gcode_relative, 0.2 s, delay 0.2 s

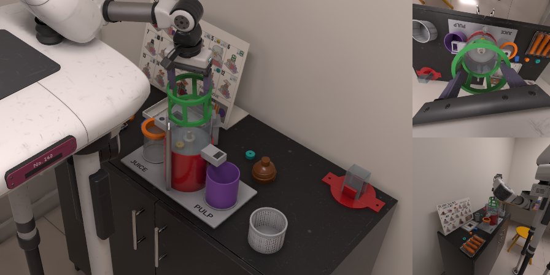R 561 -2 333, 8 0 -100, -35 94 -3, 84. Base. Camera -380 -844 1267, 58 48 -66, 67 -74 5

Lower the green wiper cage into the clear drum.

G91 G1 X-0.7 Y0.2 Z-6.7 A0.1 B0.5 C0.0 S89.0
